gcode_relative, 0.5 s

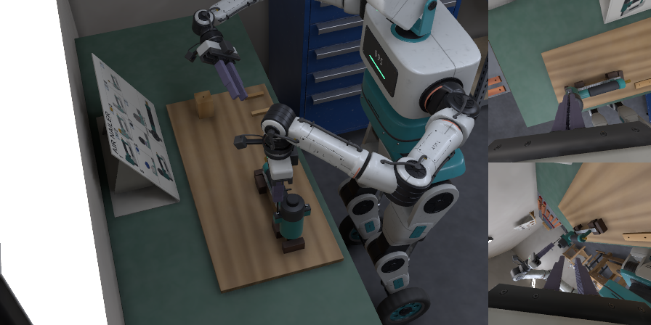R 510 -99 252, -15 94 -31, -70 -32 -63, 26. L 514 263 243, 0 0 -100, -15 -99 0, 3. Base. Camera 817 1167 1487, -16 -63 -76, -96 27 -3

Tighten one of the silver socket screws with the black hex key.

T2 G91 G1 X-0.3 Y0.7 Z6.1 A0.0 B0.0 C33.2 S3.6
